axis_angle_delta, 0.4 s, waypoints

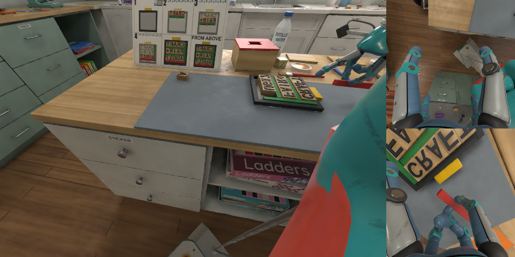R 120 -648 85, 0 1 -100, -72 -70 -1, 68, tips 0 -98 105, 18 0 127, 0 -17 79, -3 0 121. L 487 63 541, -1 0 -100, 0 -100 0, 126, tips 0 73 123, 73 0 123, 0 -73 123, -73 0 123. Base. Head -42 45. Camera 137 -55 274, 53 -47 -71, -67 -74 0

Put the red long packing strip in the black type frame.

right position: 7.4 6.5 0.1; rotation: 0.00 0.00 1.00 35.6; gripper: 6.8; thumb: 0.0 0.1 0.0; index: -1.5 0.0 -0.6; middle: 0.0 0.0 0.0; ring: 1.3 0.0 -0.8
left position: 0.1 0.0 0.0
base: 0.0 0.0 0.0
